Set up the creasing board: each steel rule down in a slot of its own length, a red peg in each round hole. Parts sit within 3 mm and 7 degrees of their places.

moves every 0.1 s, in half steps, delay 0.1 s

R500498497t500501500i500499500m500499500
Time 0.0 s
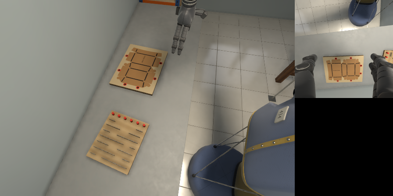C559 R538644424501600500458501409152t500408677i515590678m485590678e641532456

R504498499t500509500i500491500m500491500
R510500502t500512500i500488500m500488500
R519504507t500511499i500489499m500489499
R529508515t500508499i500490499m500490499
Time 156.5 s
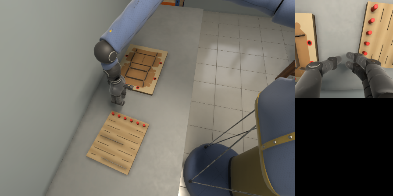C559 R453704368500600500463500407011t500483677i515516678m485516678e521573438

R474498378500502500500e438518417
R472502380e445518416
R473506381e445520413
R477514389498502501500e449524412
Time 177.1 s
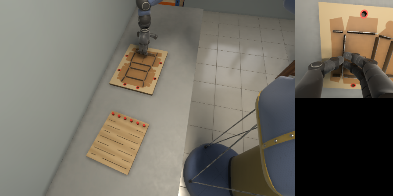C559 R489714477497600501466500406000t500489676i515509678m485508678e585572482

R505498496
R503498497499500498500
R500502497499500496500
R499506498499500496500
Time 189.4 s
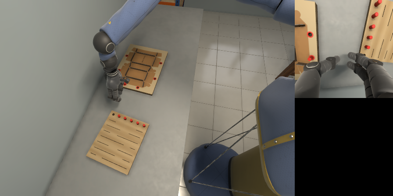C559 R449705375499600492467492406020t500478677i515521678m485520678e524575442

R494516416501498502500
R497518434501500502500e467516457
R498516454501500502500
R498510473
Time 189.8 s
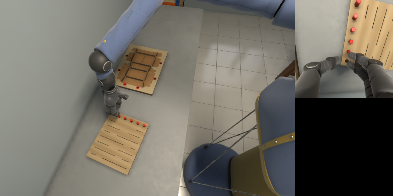C559 R448710358498600493467493406020t500478677i515521678m485520678e517578432

R501504486
hold
R502496499
hold
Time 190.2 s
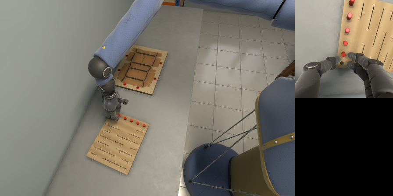C559 R447711355498600493467493406020t500478677i515521678m485520678e516579431

R502498499
R502510499
R502520499
R500520497
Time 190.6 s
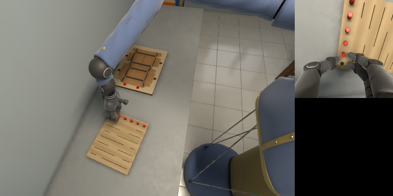C559 R447714356498600493467493406020t500478677i515521678m485520678e516581431

R500514497
R502510499
R502504499
R503500497
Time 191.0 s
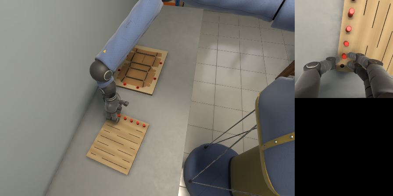C559 R447717356498600493467493406020t500478677i515521678m485520678e516583430

hold
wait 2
Rt500505500i500495500m500496501
hold
Rt500505500i500495500m500495500
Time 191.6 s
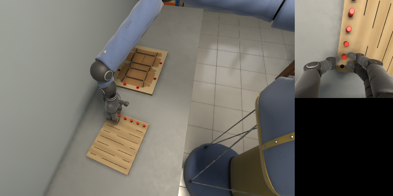C559 R447717356498600493467493406015t500481677i515519678m485518678e516583431

Rt500505500i500494500m500494500
Rt500505500i500495500m500494500
Rt500501500i500499500m500494500
Rm500494499
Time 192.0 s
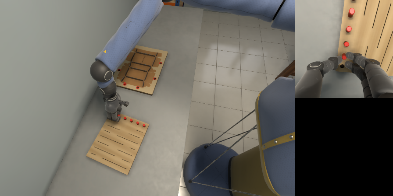C559 R447717356498600493467493406006t500485677i515515679m485512679e516583431

Rt500505498i500495498m500498499
Rt500510496i500491497m500496497
Rt500514494i500487495m500493496
Rt500513494i500486495m500493497
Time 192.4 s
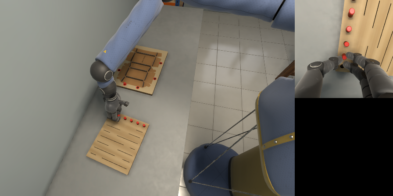C559 R447717356498600493467493406001t500487676i515515679m485507676e516583431

hold
Rt500511495
Ri500485494
R500494497
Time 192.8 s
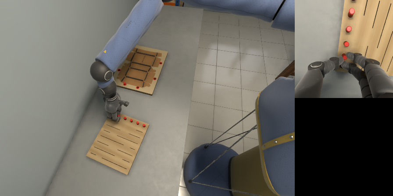C559 R447717356498600493467493406000t500488676i515515679m485502675e516583431

R500488497
R502478499
R502472499
R504468505
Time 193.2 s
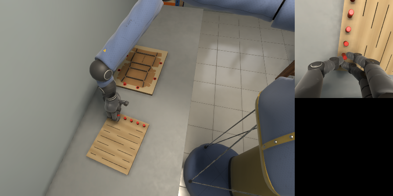C559 R447714356498600493467493406000t500488676i515515679m485502675e516581431

R509466514
R516468528e520478527
R523474546499500498500e531482540
R532480569e541486552
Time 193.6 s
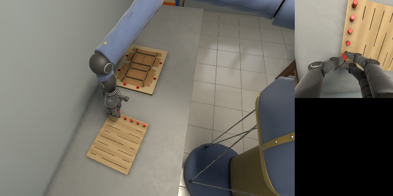C559 R450707361498600493467493406000t500488676i515515679m485502675e521576438

R543488592497500497500e558488566
R546492605497500497500
R549500608499500496500
R548504603499500496500
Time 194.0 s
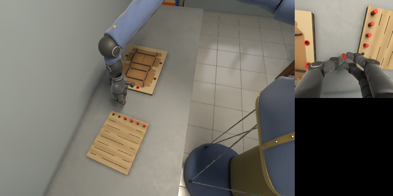C559 R459706382500600491467492406000t500488676i515515679m485502675e536574453

R543504595497500497500e562494552
R539506580497500497500e553496541
R529506562500500497500
R522506544
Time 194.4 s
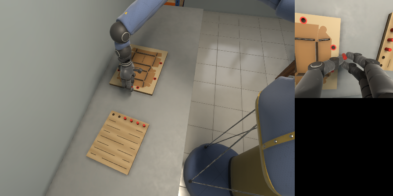C559 R468707402502599489467491406000t500488676i515515679m485502675e549573463

R515506527
R509504514t500510496i500484493
R504500505
hold
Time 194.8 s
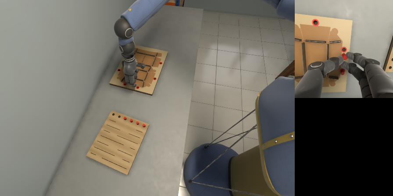C559 R471709408502599490467491406000t500488676i515515679m485502675e551574465

hold
hold
R510502494494500500500
R518508490490500501500
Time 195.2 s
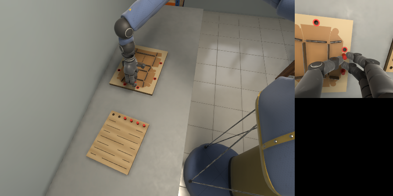C559 R472709408503599488467490406000t500488676i515515679m485502675e552574466

R516512491
R512512493
R505512493498500501500
R502510496
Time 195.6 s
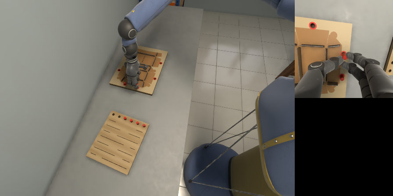C559 R474713406502599485467487407000t500488676i515515679m485502675e554577467

R502506499
R502504499
R502508499
R502510499
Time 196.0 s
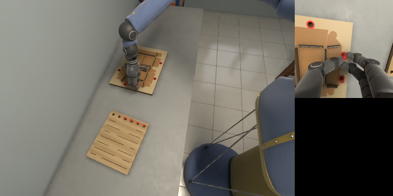C559 R474715406502599485467486407000t500488676i515515678m485502675e554578467

hold
hold
hold
hold
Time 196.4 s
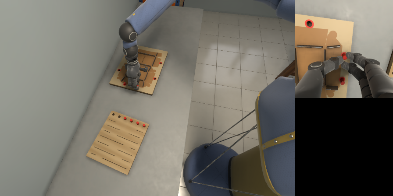C559 R474716406502599485467486407000t500488676i515515678m485502675e554579467

hold
hold
Rt500505498i500492497m500499500
Rt500499500i500499500m500499500
R502494496t500498500i500501500m500502500
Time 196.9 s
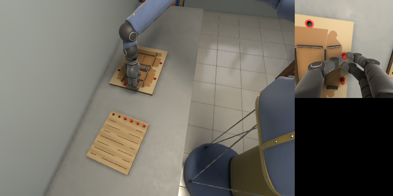C559 R474716406502599485467486407000t500487676i515515679m485502675e554579467

R502492496t500497500i500503500m500503500
R502488499t500497499i500504499m500505500e496492498
R502482499t500493500i500507499m500512501
R500474497i500504499m500513502
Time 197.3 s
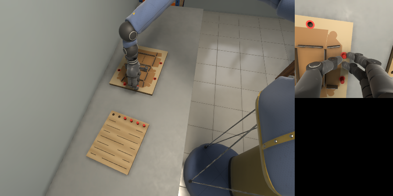C559 R474714406502599485467486407009t500482676i515520678m485508675e554576467

R502470496i500501500m500511503
R500466487m500507502
R495466475m500504501
R488470455503500500500
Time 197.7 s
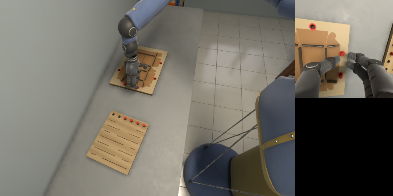C559 R473707404501599485467486407019t500478676i515521678m485519678e554574467

R481476435
R472484411504500502500e438498458
R468492394505500503500e424498444
R467498384507500502500m500501500
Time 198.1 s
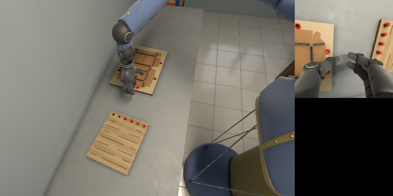C559 R467704386500599488467489406019t500478676i515521678m485520678e541573458

R467504384505500503500
R471512391504498502500e428520430
R472514401503500503500e435518432
R477516420503500503500e448520442
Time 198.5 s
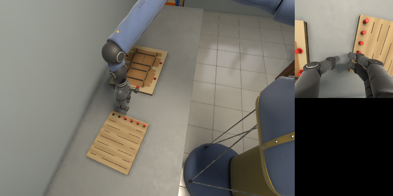C559 R459707362499600492467492406020t500478676i515521678m485521678e525576442

R484518440503500503500e460518453
R489516459e476518468
R495510473501500502500
R498502486
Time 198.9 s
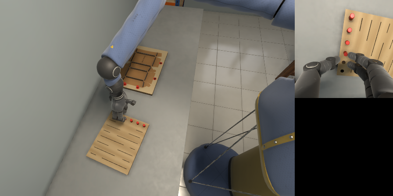C559 R456711352498600493467493406020t500478676i515521678m485521678e518579434

hold
hold
R502498499
hold
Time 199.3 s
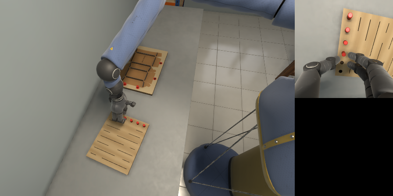C559 R456711352498600493468493406020t500478676i515521678m485521678e518579434

hold
hold
R502498499
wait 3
R503510497
R503522497
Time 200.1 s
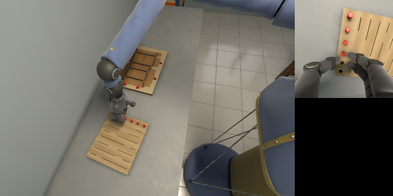C559 R456712352498600493468493406020t500478676i515521678m485521678e518580434

R502522499
R500514497
R500508497
R502504496
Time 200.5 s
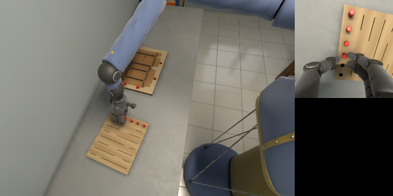C559 R456716352498600494468493406020t500478676i515521678m485521678e518583433

hold
hold
R502498499
hold
Rt500504500i500496500m500497500
